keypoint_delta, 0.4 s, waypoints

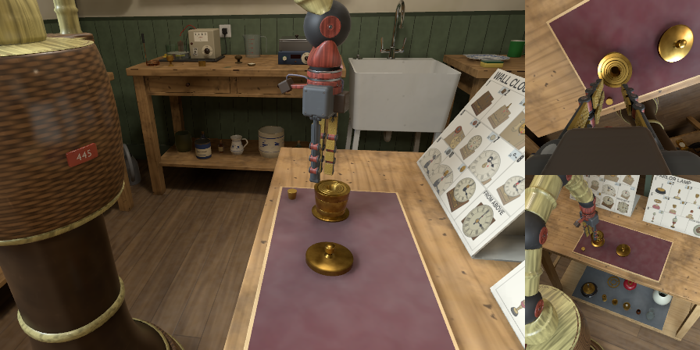R 114 317 680, 0 100 0, -48 0 -88, 37. Camera 1223, -1 44 90, 100 2 0

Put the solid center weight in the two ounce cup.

R448522541500501501500501501
